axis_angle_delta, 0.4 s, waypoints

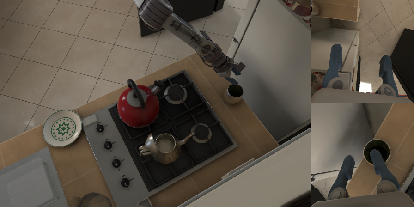R 560 -205 119, 64 26 -72, 27 -96 -10, 31. L 317 -1 430, -5 -13 -99, -82 57 -3, 72. Base. Camera 614 -814 993, -27 33 -90, 81 58 -2

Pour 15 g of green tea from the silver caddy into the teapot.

right position: 1.4 0.9 -4.8
left position: 0.0 0.0 0.0
base: 0.0 0.0 0.0
